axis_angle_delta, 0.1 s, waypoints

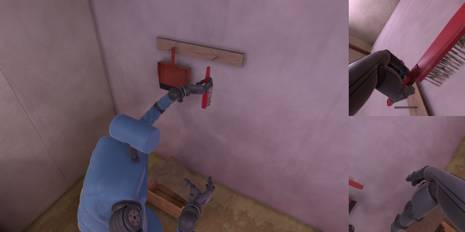R 477 -91 933, -14 98 -17, 96 9 -27, 96, tips 17 -13 122, 29 106 123, 6 107 125, -18 107 121. L 609 433 1150, 64 73 24, -75 66 1, 16, tips 17 -28 123, 25 -60 124, 6 -61 124, -14 -62 120. Camera 332 -645 1780, 6 77 -63, 100 -8 -1

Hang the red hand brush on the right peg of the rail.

right position: 0.0 0.0 0.0; rotation: -0.39 -0.90 -0.18 0.7
left position: 0.2 0.1 1.0; gripper: 0.1; thumb: 0.4 -3.7 -1.7; index: -0.2 2.1 -1.0; middle: 0.0 1.3 -0.6; ring: 0.0 0.3 -0.1
